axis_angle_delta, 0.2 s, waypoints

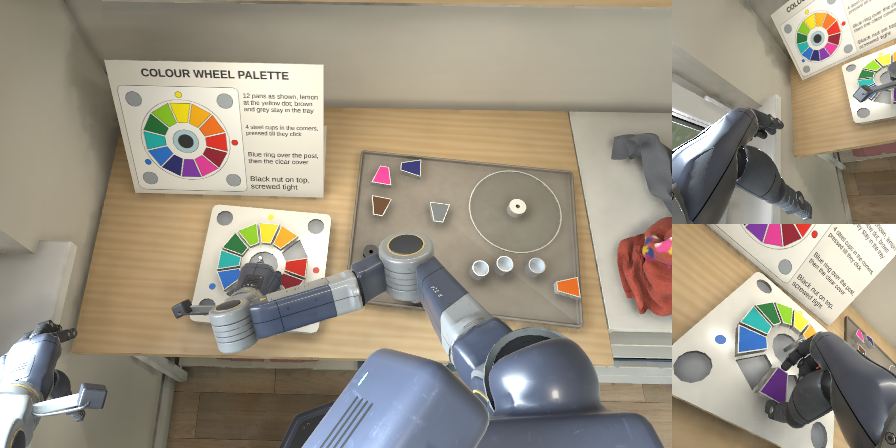R 428 85 796, -1 -2 -100, 91 -42 0, 29, tips 15 16 125, 15 76 126, 6 45 63, -11 43 56, -22 42 51. L 316 354 1051, 0 0 -100, -100 0 0, 96, tips 15 12 123, 21 -106 124, 4 -106 125, -13 -107 122, -28 -104 102. Base. Camera 70 39 1847, 39 -13 -91, -33 -95 0

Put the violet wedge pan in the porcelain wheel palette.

right position: 0.2 -0.3 2.9; rotation: 0.60 0.73 -0.33 0.1; gripper: 3.5; thumb: 0.0 -0.3 0.0; index: 0.0 0.5 0.0; middle: 0.0 -0.1 0.5; ring: 0.0 0.0 0.3; little: 0.1 -0.2 0.3
left position: 0.0 0.0 0.0; rotation: 0.69 -0.72 -0.10 0.1
base: 0.0 0.0 0.0
